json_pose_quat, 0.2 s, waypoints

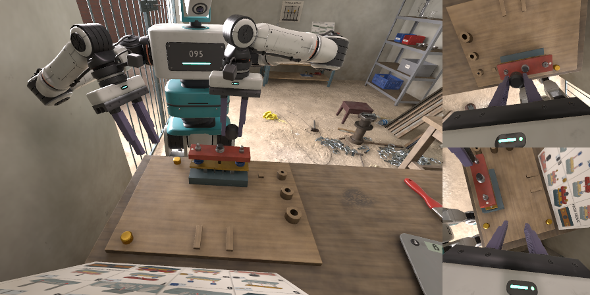R 465 -131 1065, 19 31 -93, 87 -50 1, 47. L 413 104 1070, 0 0 -100, -17 -98 0, 37. Base. Camera 920 21 1390, -80 8 -60, 8 100 3
{"right": {"position": [0.465, -0.131, 1.065], "rotation": [0.090, -0.850, -0.492, -0.164], "gripper": 0.047}, "left": {"position": [0.413, 0.104, 1.070], "rotation": [0.000, -0.996, 0.088, 0.002], "gripper": 0.037}, "base": [0.000, 0.000, 0.000]}

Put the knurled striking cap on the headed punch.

{"right": {"rotation": [0.091, -0.850, -0.492, -0.165]}, "left": {"position": [0.417, 0.073, 1.061], "rotation": [-0.002, -0.996, 0.088, -0.002], "gripper": 0.027}}
